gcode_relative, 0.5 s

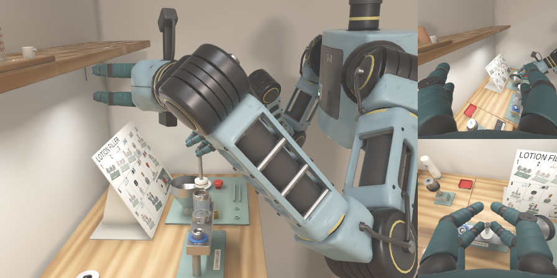R 428 -27 320, 76 12 -64, 17 -99 1, 9, tips 19 -13 131, 19 13 131, -19 11 131, -19 -11 131. L 461 311 532, 48 -87 -10, -87 -48 -9, 112, tips 19 66 131, 19 -66 131, -19 -66 131, -19 66 131. Base. Camera 323 864 619, 8 -95 -30, -100 -7 -3

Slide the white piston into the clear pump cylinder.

T1 G91 G1 X-0.7 Y1.4 Z-1.2 A0.4 B0.3 C0.1 S8.8
T2 G91 G1 X0.0 Y-0.3 Z0.1
